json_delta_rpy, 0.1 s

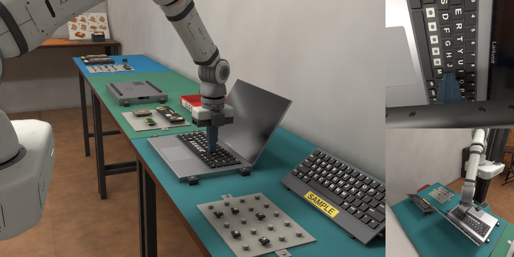R 581 340 838, 0 -1 -100, 99 15 -1, 0. Base. Camera 275 -680 1256, 22 92 -32, 97 -23 1

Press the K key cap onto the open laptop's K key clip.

{"arm": {"position": {"x": 0.0, "y": 0.0, "z": -3.6}, "grip": 0.03}}
